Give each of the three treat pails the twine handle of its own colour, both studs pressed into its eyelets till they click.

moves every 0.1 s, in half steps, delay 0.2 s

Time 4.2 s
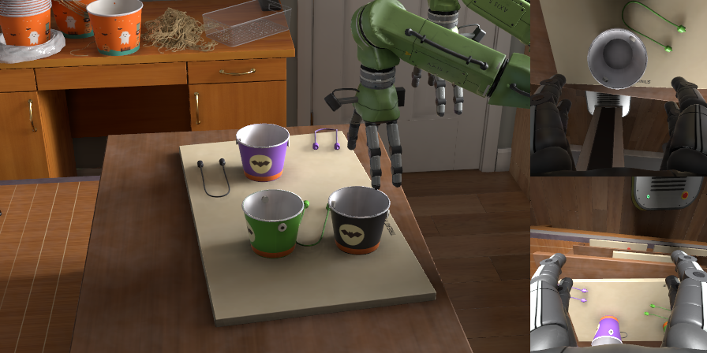C529 R586682669500600500519500402126t518426647i518574647m482574647r482426647e654646643 L546682597500600500481500598126t518574647i518426647m482426647r482574647e616634569

R502498499 L504498498
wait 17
R500498496 L502498495500498500500t500499500i500501500m500501500r500499500
R487498477500508500500t500506500i500494500m500494500r500506500 L505498469500488500500t500494500i500506500m500506500r500494500
R471498458500516500500t500512500i500489500m500489500r500511500e486494507 L509500440500474500500t500488500i500512500m500512500r500488500e505508487
R458500440500522500500t500511500i500489500m500489500r500511500e478490509 L513500416500464500500t500488500i500512500m500512500r500488500e518522460
R451498430500528500500t500509499i500489499m500489499r500511499 L515500402501458502500t500491500i500511500m500511500r500489500e523524456
R450498424500530500500t500506500i500489500m500489500r500511500 L517500396500454500500t500494500i500511500m500511500r500489500
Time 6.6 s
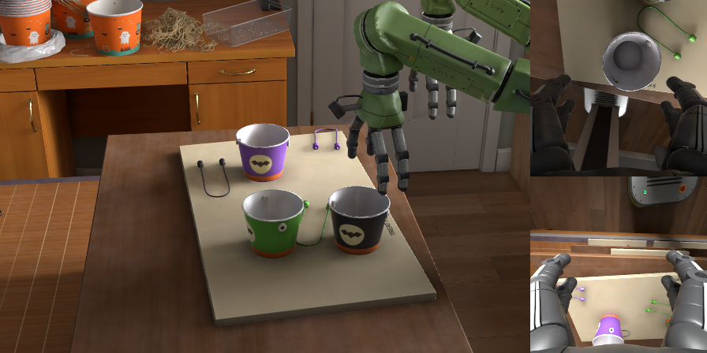C529 R582682663501600500511500401115t518435647i518565647m482565647r482435647e652645644 L547682589500600500468501595114t518565647i518435647m482435647r482565647e617636566

R452496423500530500500t500505500i500489500m500489500r500511500 L517498396500454500500t500495500i500511500m500511500r500489500
R454498422498528501500t500506500i500488500m500488500r500512500 L517500396499454498500t500495500i500511500m500511500r500489500
R454496422498530501500t500507500i500489498m500489498r500511498 L518500396499452498500t500494500i500511498m500511498r500489498
R456498423498530501500t500508500i500489494m500489494r500511494 L517498398499454498500t500492499i500511493m500511493r500489493
R459498424498530501500t500508500i500488488m500488488r500512488 L517500398497454499500t500492499i500512488m500512488r500488488
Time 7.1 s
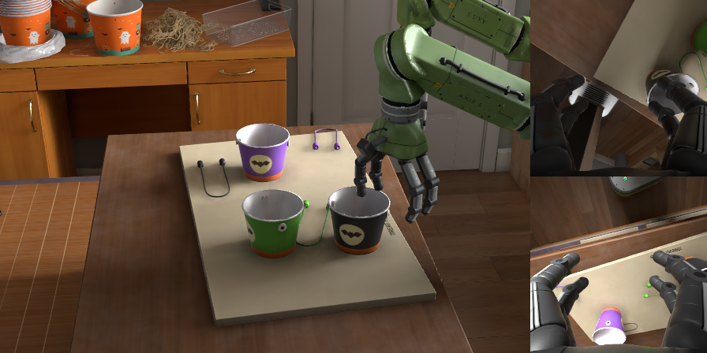C529 R567682640502600501481501402085t518446647i518547646m482547646r482453646e638646644 L552682558500600501428499569085t518554647i518453647m482453647r482547647e626642551

R463496423497528499500t500508498i500487486m500487486r500513486 L517500398497454499500t500491498i500512486m500512486r500488486
R463496424497528499500t500509494i500489489m500489489r500511489 L518498400499454498500t500491494i500511490m500511490r500489490
R470498433498526501500t500509491i500490495m500490495r500510495 L518498409500458500500t500491492i500511495m500511495r500489495
R476498441498524501500t500510488i500490498m500490498r500510498 L517500421498464501500t500490488i500510498m500510498r500490498
R484498452498520501500t500511490i500495500m500495500r500505500 L514500438497472499500t500489489i500506499m500506499r500494499
